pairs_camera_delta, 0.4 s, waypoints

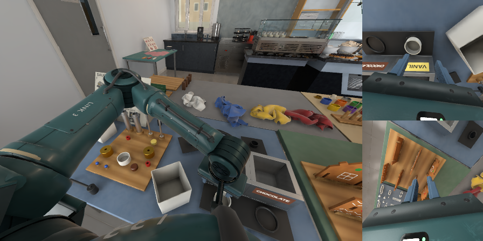R 568 40 221, 1 78 63, -37 -58 72, 24. L 112 208 386, 10 68 73, -83 -35 43, 66. Base. Camera 522, 0 -78 -63

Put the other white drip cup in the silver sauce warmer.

R: position x=+0 y=-1 z=+0 rotation rx=+0.0 ry=+0.0 rz=-0.2 | L: position x=-71 y=-65 z=-18 rotation rx=+0.1 ry=+4.5 rz=+4.1 grip=+8 | base forward=-1 left=+0 turn_left=+0.0
